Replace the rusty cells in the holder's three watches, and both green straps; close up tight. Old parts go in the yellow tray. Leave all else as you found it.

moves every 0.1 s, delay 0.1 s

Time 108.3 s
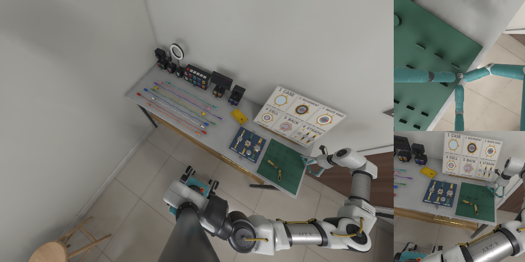C568 R686734277500600500585500447015t500486667i512507667m487507668e634646204

hold
hold
R498495499500512500500
R498491499500523500500
R498488499500532500500e500495503
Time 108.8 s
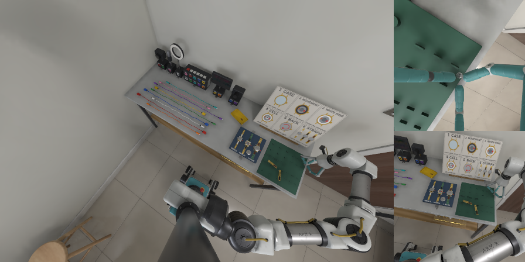C568 R686733277500600500579500439015t500486667i512507667m487507668e634645204

R498487500500534500500
R498488500500535500500
R498488500500533500500
R499491499500524500500
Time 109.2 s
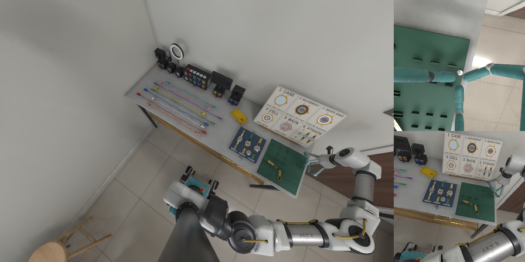C568 R686729277500600500553500415015t500486667i512507667m487507668e634643204

hold
hold
R498498500
hold
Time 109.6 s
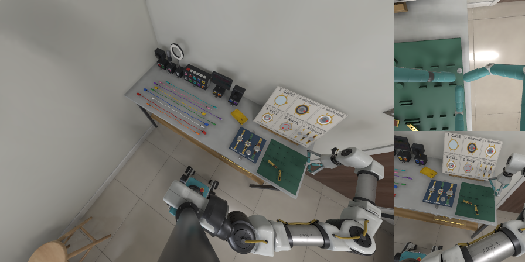C568 R686728277500600500539500408015t500486667i512507667m487507668e634643204

hold
hold
R498500499500483500500
R498503499500466500500
R498505499500453500500
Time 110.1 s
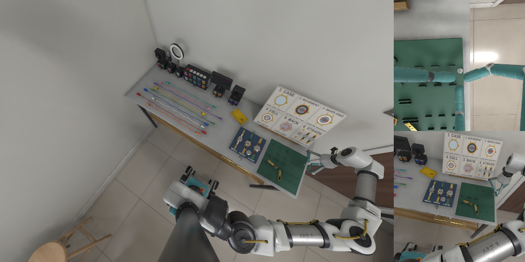C568 R686729277500600500559500419015t500486667i512507667m487507668e634643204

R498507499500451500500
R498512499500464500500
R498518499
R498520499
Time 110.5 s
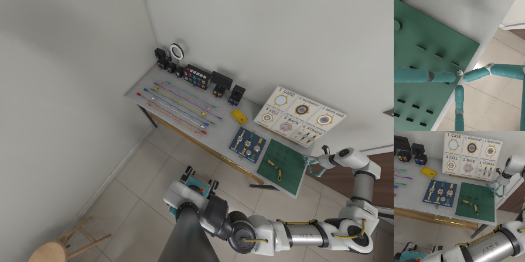C568 R686734277500600500585500447015t500486667i512507667m487507668e634645204

R498518500e500505507
R498512500
R499508500
R499504499
